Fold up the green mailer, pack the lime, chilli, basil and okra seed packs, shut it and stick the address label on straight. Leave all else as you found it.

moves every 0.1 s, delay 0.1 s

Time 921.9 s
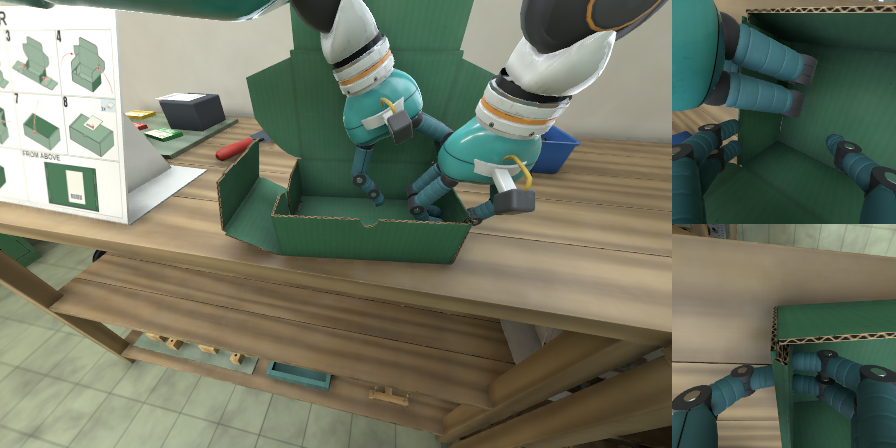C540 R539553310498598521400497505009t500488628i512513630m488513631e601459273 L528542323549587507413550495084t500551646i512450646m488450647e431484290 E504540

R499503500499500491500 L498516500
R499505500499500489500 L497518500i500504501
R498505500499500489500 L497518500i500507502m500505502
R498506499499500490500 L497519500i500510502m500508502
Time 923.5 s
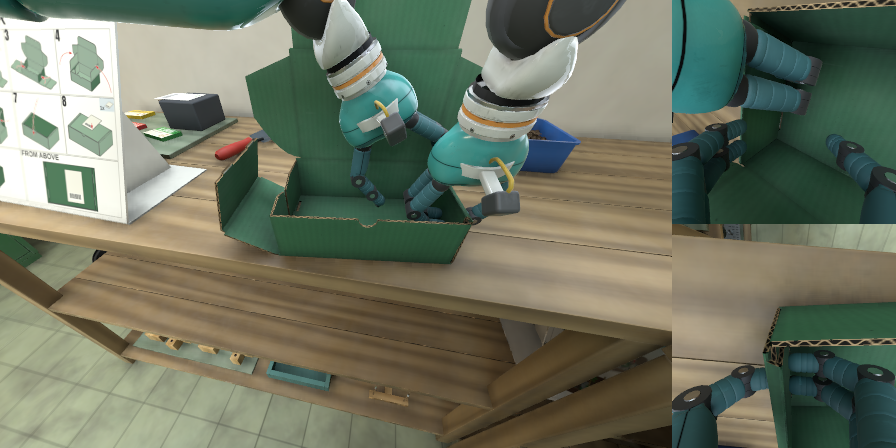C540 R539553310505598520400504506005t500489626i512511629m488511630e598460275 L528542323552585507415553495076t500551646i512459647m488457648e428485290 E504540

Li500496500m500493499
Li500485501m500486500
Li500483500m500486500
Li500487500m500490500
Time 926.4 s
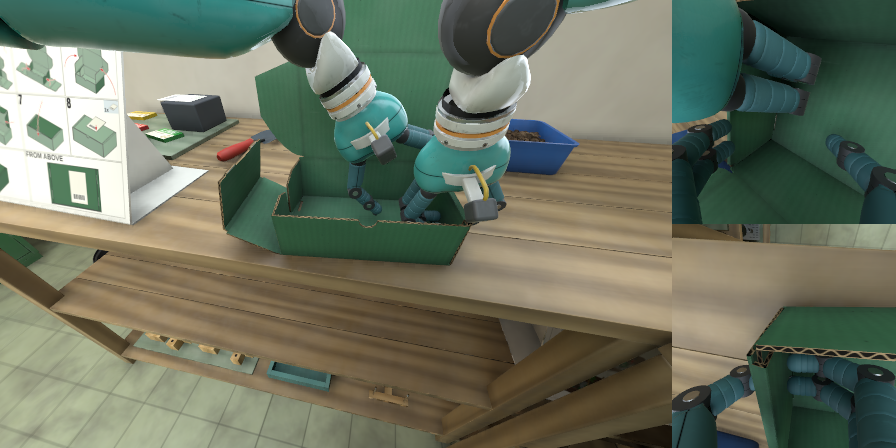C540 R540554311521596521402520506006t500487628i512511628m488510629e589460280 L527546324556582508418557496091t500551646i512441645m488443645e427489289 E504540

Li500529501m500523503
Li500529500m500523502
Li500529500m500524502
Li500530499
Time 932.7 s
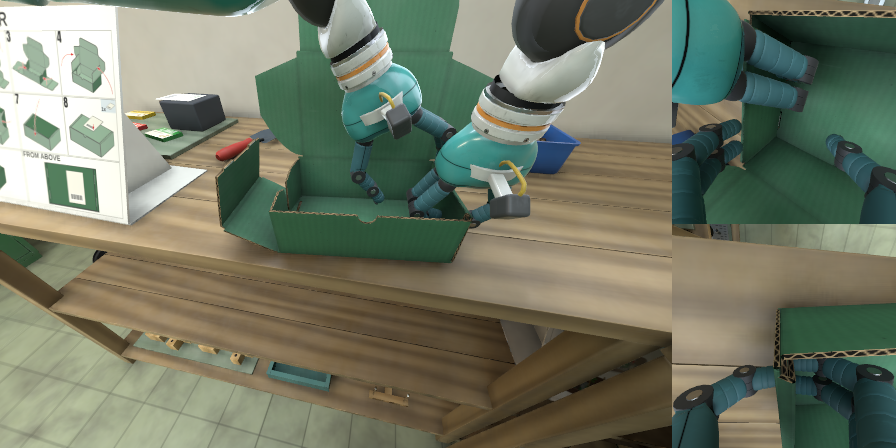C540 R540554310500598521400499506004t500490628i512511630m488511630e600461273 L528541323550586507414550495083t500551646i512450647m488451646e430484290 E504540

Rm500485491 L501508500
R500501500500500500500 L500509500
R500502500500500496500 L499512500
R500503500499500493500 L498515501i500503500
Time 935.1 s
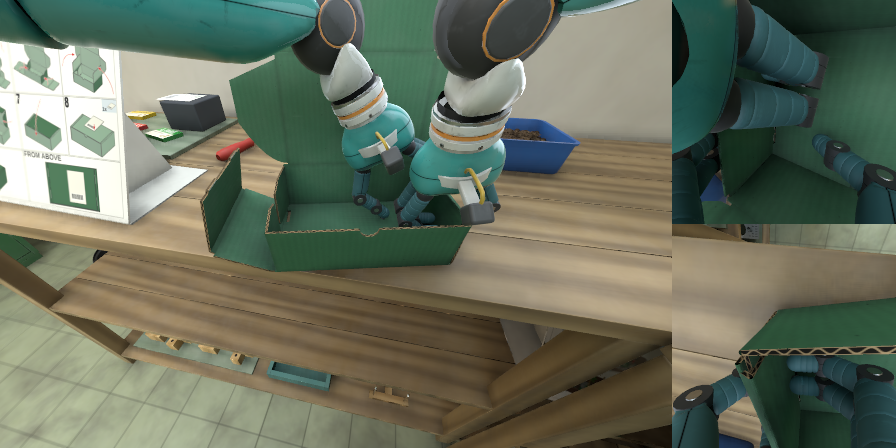C540 R538555310520596521402520504006t500489629i512511629m488512629e588460280 L528550323550586506414550495073t500537645i512446646m488446646e431488289 E504540

L494507502t500525499i500505501m500506501
Lt500527498m500506500
Lt500527498i500504500
Lt500528497i500504500m500505500
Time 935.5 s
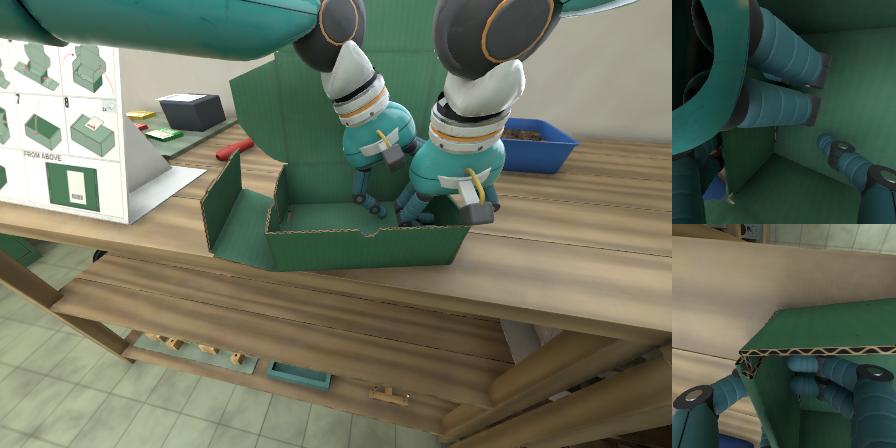C540 R538555310520596521402520504006t500489629i512511629m488512629e588460280 L528550323550586507414550495076t500542645i512449647m488449647e431488290 E504540

Lt500529497
Lt500530496
Lt500530496
Lt500531496
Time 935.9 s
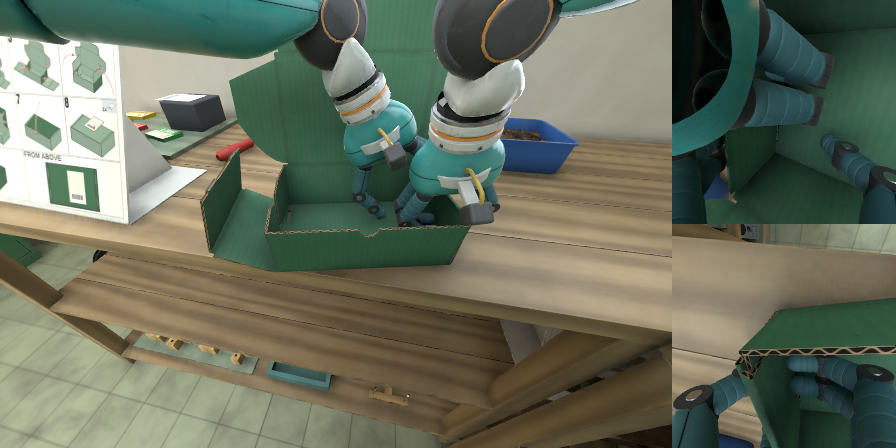C540 R538555310520596521402520504006t500489629i512511629m488512629e588460280 L529549323550587507414550495077t500545645i512451647m488450647e432488290 E504540

R506506500499502500500 L493510502t500531495i500502499
R506503500499502505500 L497504501t500531495i500501499
R505501500500502510500m500485492 L502499501t500531494
R505500500500502513500 L505493500m500502500
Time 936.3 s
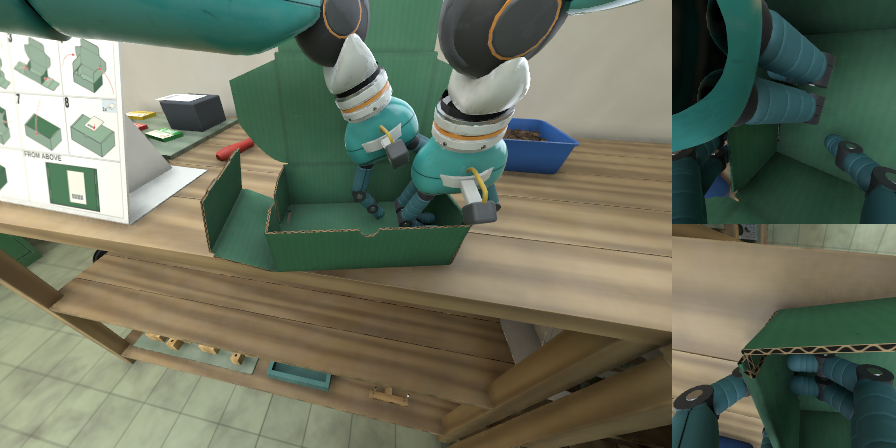C540 R539555310517596520401516504006t500489629i512511630m488512630e590460279 L529549323549587506413549495083t500552645i512452646m488451647e432487290 E504540

R506499500501502514500 L506488500t500517495i500498500m500499500
R504499500501501509500 L503481500t500503499m500497500
Rt500512492m500484491 L497480500t500481505
L490491500t500476506
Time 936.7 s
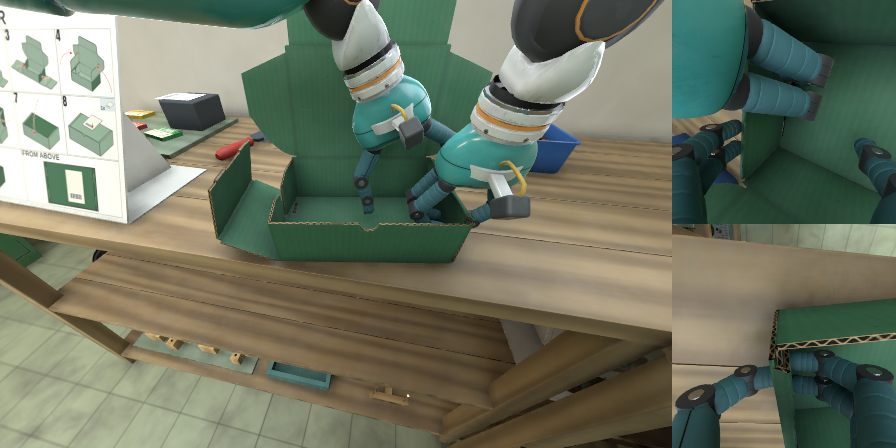C540 R540554310501598521400499505004t500490628i512511630m488512630e600460273 L531544323549587506413549494108t500577640i512452646m488451647e433484291 E504540

L489500501t500479504
L494503500t500488501
Ri500488492 L499502500
hold
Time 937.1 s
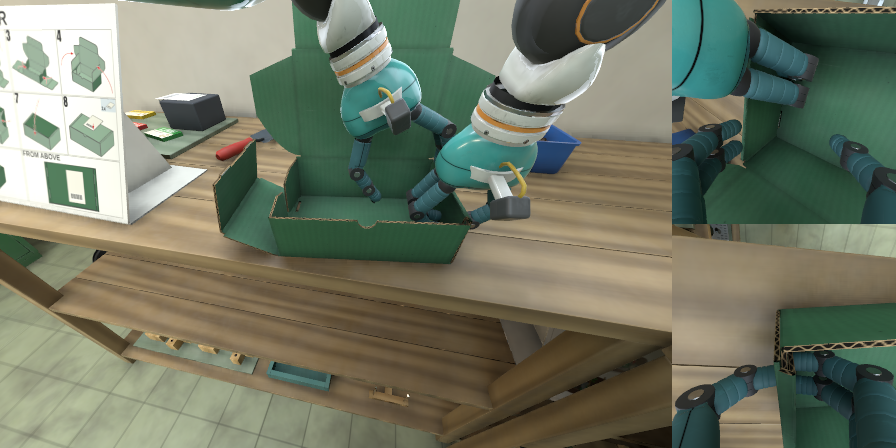C540 R540554310500598521400499505004t500490628i512511630m488511631e600461273 L527540323550587507414550494085t500553646i512451646m488450647e429483290 E504540

hold
hold
R500501500
L500501500
L500500500
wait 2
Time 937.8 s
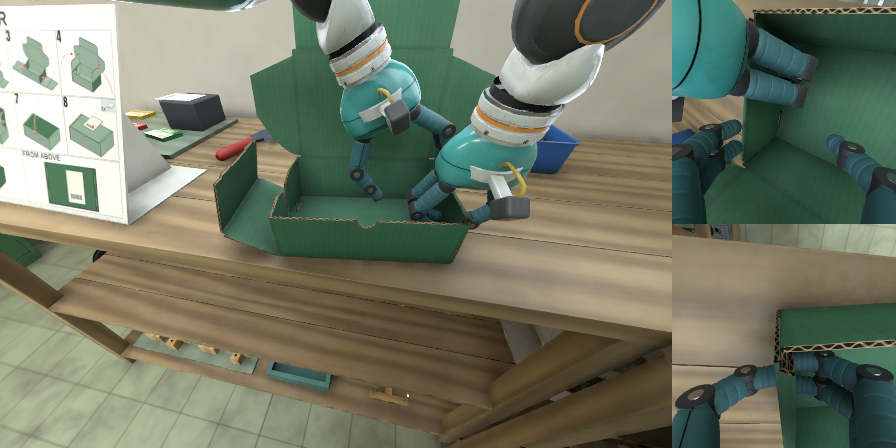C540 R540554310500598521400499506004t500490628i512511630m488511631e600461273 L527540323550587507414550494083t500551645i512451646m488450647e430483290 E504540

hold
R500501500500500502500 L500505500
L501509500
Rt500512493i500487492m500485490 L501511499
L500510500
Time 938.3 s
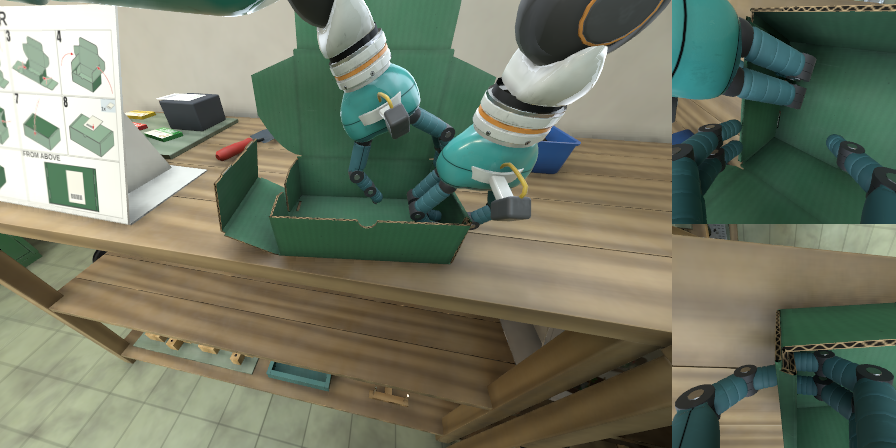C540 R540554310499598521400498506004t500490628i512511630m488511631e601461273 L528541323550587507414550494083t500551645i512451646m488450647e430484290 E504540

R500501500500500498500 L499511500
R499502500500500495500 L499514500i500501501
R499502500500500493500 L498516500i500503501
R499503500499500494500 L497518500i500505502m500505501
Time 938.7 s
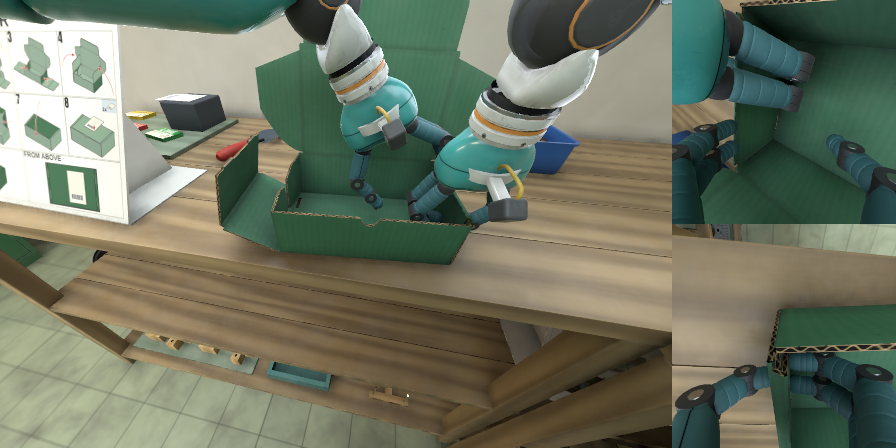C540 R540555310502598521400501506004t500490629i512511630m488510630e599461274 L528544323551586507415552495088t500551645i512446645m488446646e430486290 E504540

R500503500499500496500 Li500508502
Li500511502m500509502
Li500514502m500511502
Li500516502m500513502
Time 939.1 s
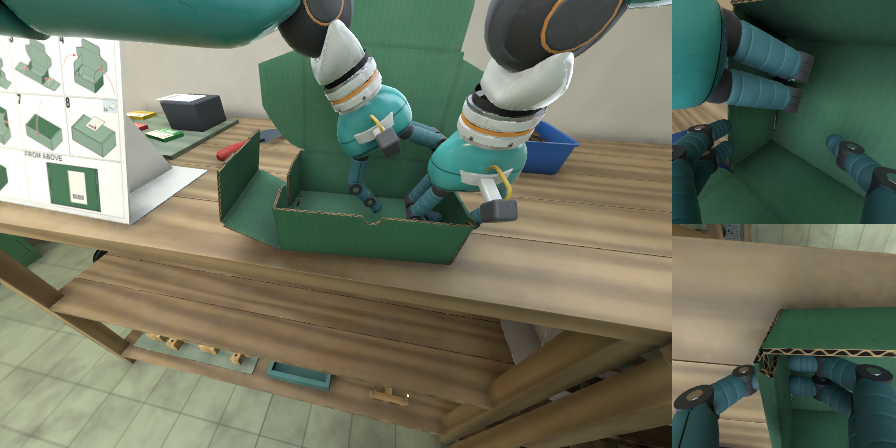C540 R540555310508598521400507506005t500488629i512510630m488510630e597461276 L528545324554584507416554495092t500551645i512441645m488443645e428488289 E504540

Li500517502m500514502
Li500519502m500515502
Li500520502m500516502
Li500520502m500517502
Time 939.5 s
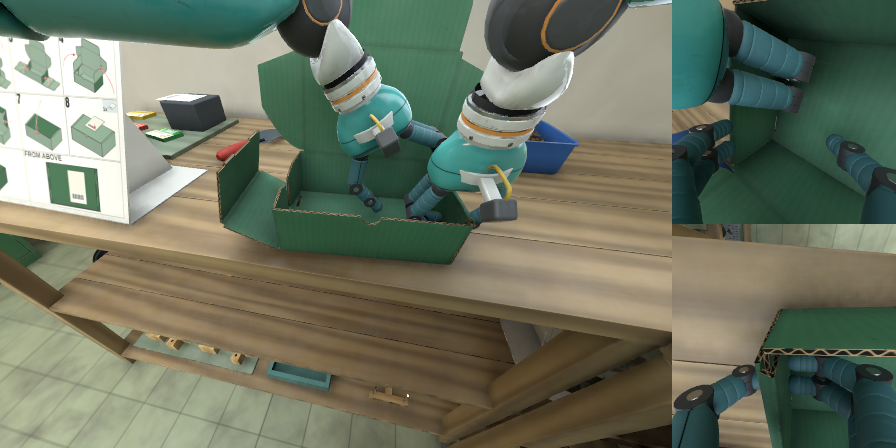C540 R540555310508598521400507506005t500489629i512510630m488510630e597461276 L528545324554584507416555495090t500551645i512443645m488444645e428488289 E504540

Li500521502m500517502
Li500521502m500517502
Li500521502m500517502
Li500521501
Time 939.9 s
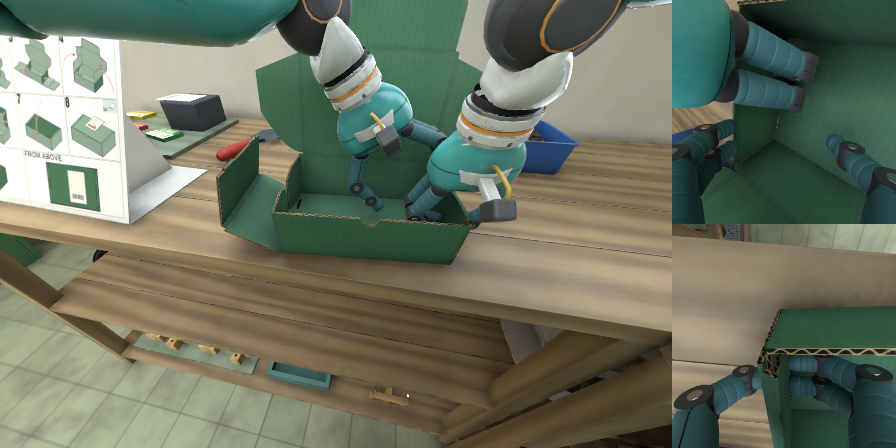C540 R540555310508598521400507506004t500489629i512510630m488510630e597461276 L528545324555583508417555495087t500551645i512447646m488448646e428488289 E504540

R501504499499500496500 L496518500m500516501
R501505499499500493500 L494520500i500520501m500516501
R501506499499500492500 L492523500i500520501
R501507499499500493500 L492524500i500521501m500517501
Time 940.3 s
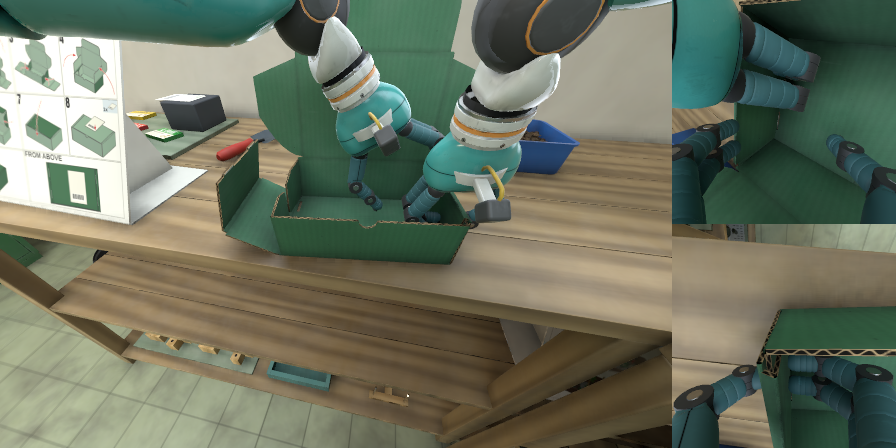C540 R540555310512597521401511506005t500489629i512510630m488510630e594461277 L527545324555583508417556496085t500551645i512448646m488449647e427488289 E504540

hold
Li500524500m500520500
Lm500521500
Li500525500m500522500
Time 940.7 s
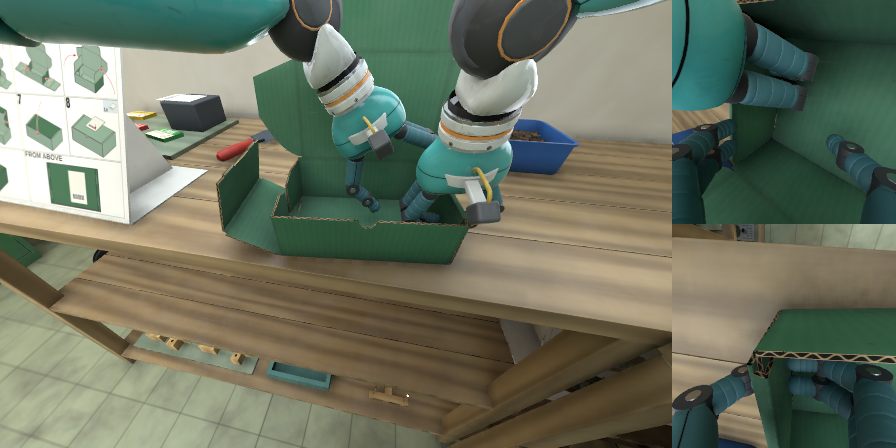C540 R540555310517596520402516506005t500488629i512510629m488510630e591461279 L527545324556582507418557496088t500551645i512446646m488446647e426489289 E504540

Li500526500m500523500
Lm500524499
R502506499499499498500 Li500527500
R502507499 L496522500i500527500m500525499
R502507499499500497500 Li500528500m500525499
R502507499499500497500 Lm500525499
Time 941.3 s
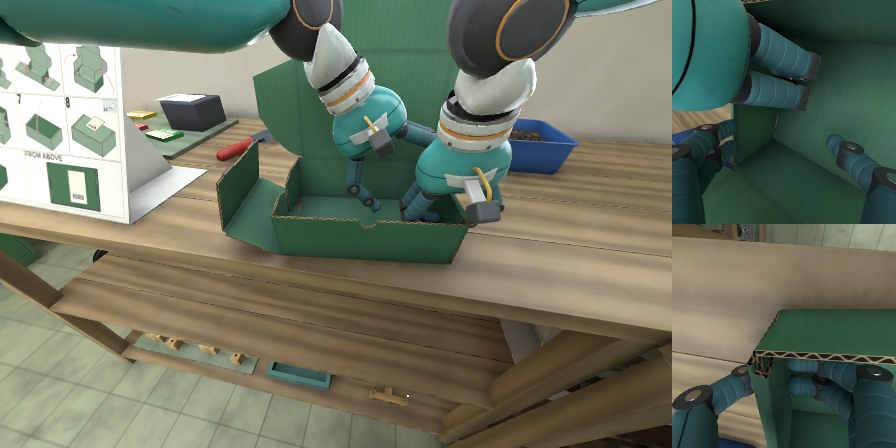C540 R540555310518596520402517506005t500488629i512510629m488510630e591461279 L527545324557582508418557496086t500551645i512448646m488447647e427489289 E504540

R502507499499500497500 Li500528500m500526498
R501507499499500497500 L495523499
R501507499499499497500 Li500529500m500527498
R501507499499499497500
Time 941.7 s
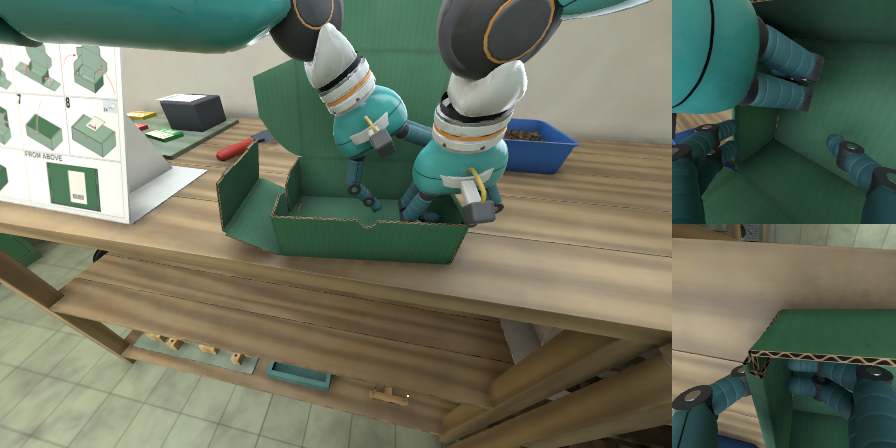C540 R540555310521596520402520506006t500487629i512510629m488509629e589461280 L527545324557582508418557496086t500551645i512448646m488448646e427489289 E504540

Lm500527498
R502507499499500498500i500489494 Li500529500
Lm500527498
Lm500528498
Li500530500
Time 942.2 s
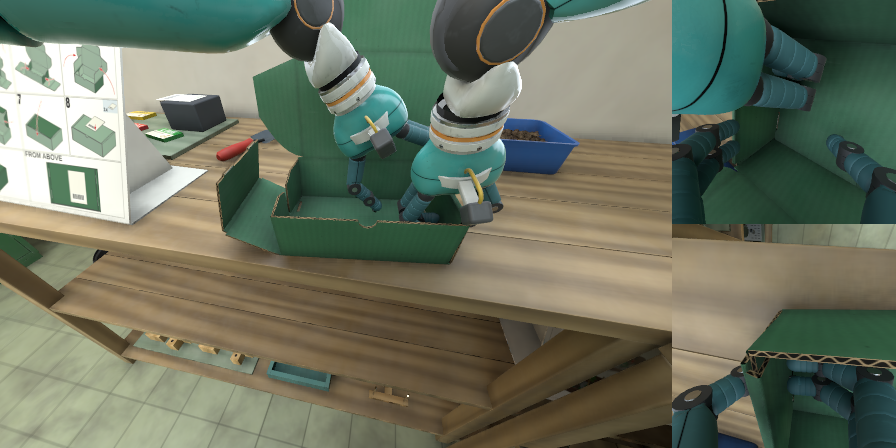C540 R540555310522595520403522506006t500487629i512510629m488509629e588461280 L527545324557582508418557496085t500551645i512449646m488448646e427489289 E504540

hold
Lm500529498
hold
hold
Li500530500
hold
Lm500529497
hold
hold
hold
Lm500529497
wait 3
Li500529500
hold
hold
R501505499500499504500 L495520499
R502503499500499510500e519498492 L498515499e512494504
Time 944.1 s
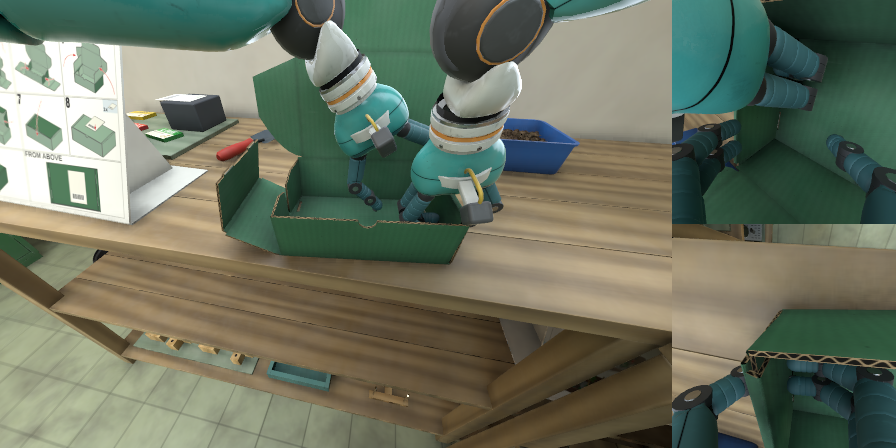C540 R540555310522595520402521506006t500487629i512510629m488509629e588461280 L527545324557582508418557496084t500551645i512450646m488450647e427489289 E504540

R501501499500500513500 L500512499i500529500m500529497
R501500499500500513500t500511495i500492496m500489493 L499510498i500526500
R500499500500500508500t500503498i500497498m500496497 L497512498i500522499m500522497
R499499500t500498500i500501499m500500499 Li500518499m500518497
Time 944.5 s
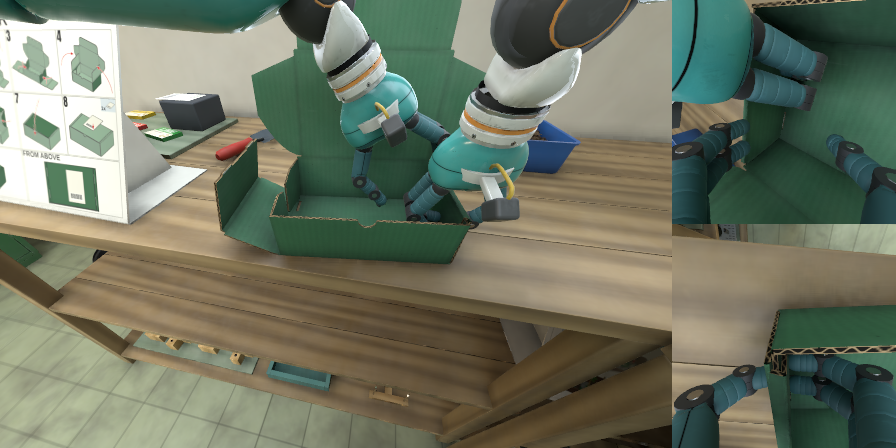C540 R539554310504598521400503506004t500489629i512511630m488510630e597460275 L529542324554584507416555495074t500551645i512459648m488459647e428486290 E504540

Rt500496500i500502499m500501499 Li500515499m500515498
Li500513499m500513498
Li500513499m500495501
L498513499i500513499m500481502
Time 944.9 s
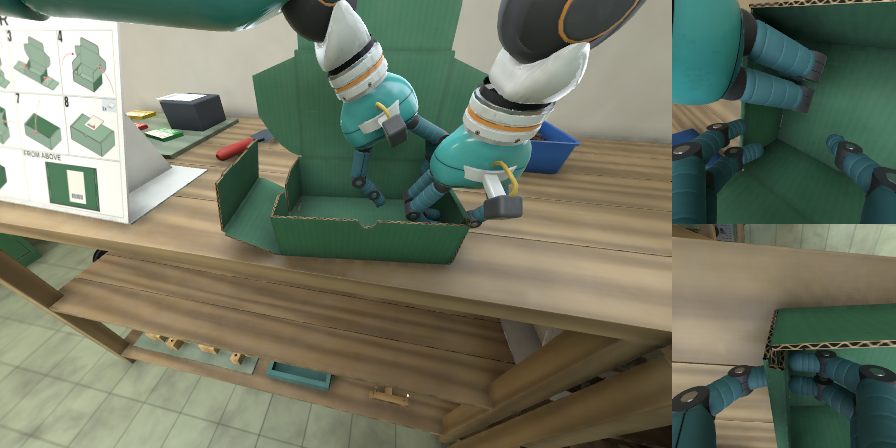C540 R539554310504598521400502506010t500485629i512512629m488511630e598460275 L528543324553584507416553495070t500551645i512456648m488472645e429486290 E504540

Li500513499m500479501
Rt500501499 Li500513499m500485500
Li500512500
Li500513500m500492500
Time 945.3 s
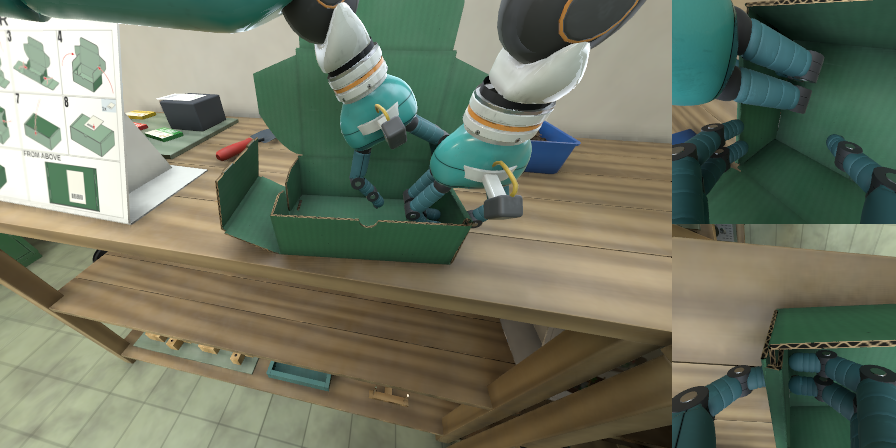C540 R539554310504598521400502506010t500485629i512512629m488511630e598460275 L528543324552585507415553495080t500551645i512452647m488456647e429486290 E504540

Lm500491500
Li500513500m500491500
Lm500490500
R500503500t500502500 Lm500490500
